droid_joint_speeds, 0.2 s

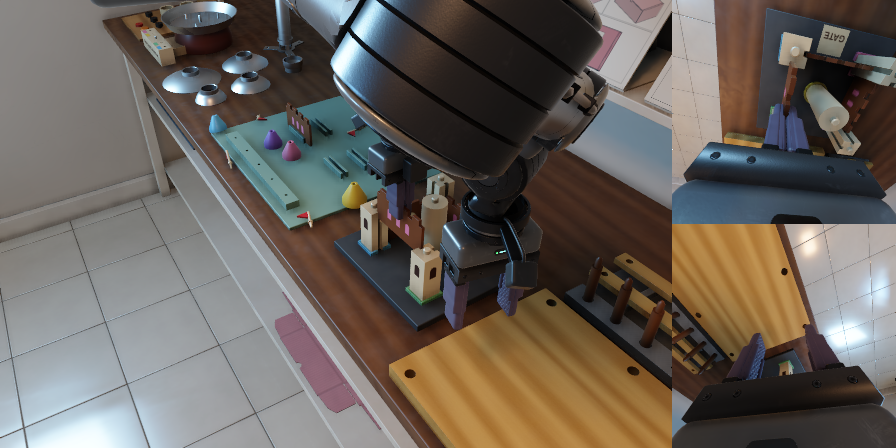R joints 71 72 -107 122 -62 -23 39, 300 -340 221, 0 0 -100, -99 -11 0, 57. L joints 68 1 -116 94 -65 -24 115, 284 -33 148, 0 0 -100, 93 37 0, 5. Torso joints 707. Base. Camera 67 -816 748, 11 78 -61, 98 -17 -4

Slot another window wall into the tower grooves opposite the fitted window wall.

[0.00, 0.00, 0.00, 0.00, 0.00, 0.00, 0.00, 0.39, -0.21, -0.05, -0.14, -0.33, 0.25, -0.06, -0.28, 1.00, 0.000, 0.000, 0.000, 0.00]
